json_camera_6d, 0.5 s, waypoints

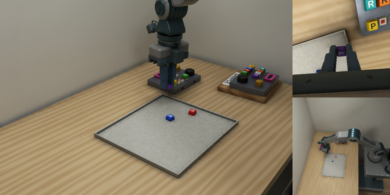R 61 -41 1054, -2 89 45, 78 -27 57, 17. Base. Camera 1318, 2 -89 -45
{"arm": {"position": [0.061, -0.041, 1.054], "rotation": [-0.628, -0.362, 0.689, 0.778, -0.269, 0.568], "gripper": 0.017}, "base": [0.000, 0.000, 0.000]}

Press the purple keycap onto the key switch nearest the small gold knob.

{"arm": {"position": [0.078, -0.077, 1.105], "rotation": [-0.105, -0.449, 0.888, 0.994, -0.028, 0.103], "gripper": 0.011}, "base": [0.000, 0.000, 0.000]}
